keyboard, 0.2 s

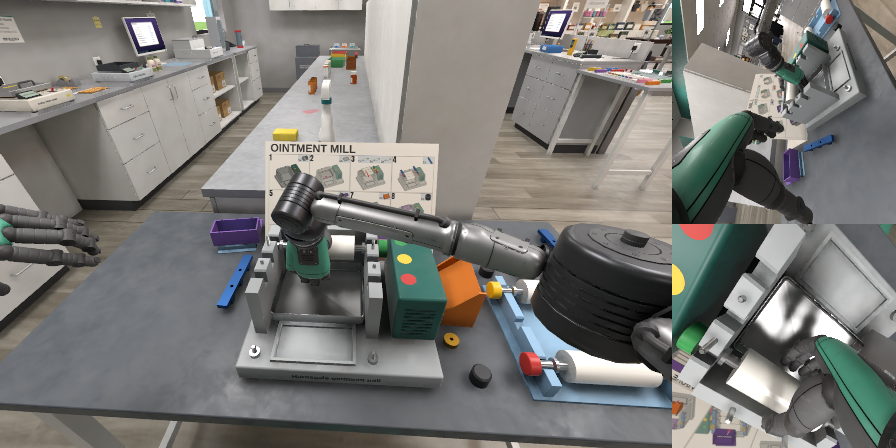R -28 387 459, 5 46 88, -2 89 -46, 67, tips 15 6 124, 21 88 125, 4 88 125, -12 88 122, -28 90 109. L -385 275 280, 6 86 50, -93 23 -28, 96, tips 15 12 123, 21 -106 124, 4 -106 125, -13 -107 122, -28 -104 102. Base. Head 3 30. Camera 1338, 0 58 82, 100 0 0

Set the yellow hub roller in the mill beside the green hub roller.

R> d3 r13 s20 e1 j1 x1
